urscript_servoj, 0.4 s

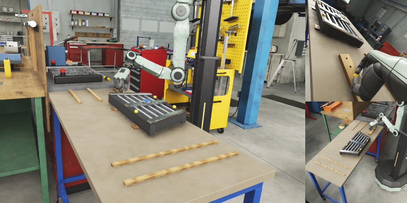R joints 0 -7 120 40 -94 -60, 425 147 14, 4 10 -99, 33 94 11, 2, tips 22 40 128, 24 69 130, 8 52 83, -13 49 74. Torso joints 684. Base. Camera 206 1646 398, 1 -96 -28, -100 -3 5
servoj([-0.0086, -0.1297, 2.1029, 0.6995, -1.6396, -1.0504])
rq_move(252)
set_thumb([0.022, 0.040, 0.128])
set_index([0.024, 0.069, 0.130])
set_middle([0.008, 0.052, 0.083])
set_ring([-0.013, 0.049, 0.074])
set_torso([0.684])
set_base([0.000, 0.000, 0.0000])

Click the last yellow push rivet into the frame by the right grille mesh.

servoj([-0.0115, -0.1075, 2.1643, 0.7049, -1.7008, -0.9935])
rq_move(255)
set_thumb([0.023, 0.050, 0.124])
set_index([0.026, 0.059, 0.125])
set_middle([0.008, 0.052, 0.077])
set_ring([-0.013, 0.050, 0.070])
set_base([0.000, 0.000, 0.0001])
